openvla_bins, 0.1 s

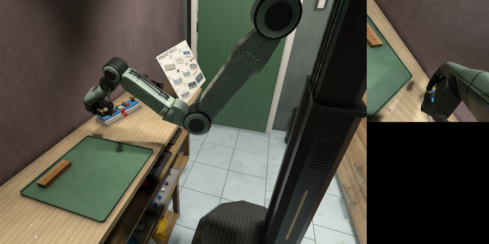R -346 -31 952, 6 65 76, -98 -10 17, 0, tips 22 41 128, 25 68 130, 8 53 81, -13 50 71. Base. Camera 585, -2 -84 -54

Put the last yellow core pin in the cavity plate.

124 114 147 132 111 119 1 128 128 128 128 128 128 128 128 128 128 128 128 128 128 128
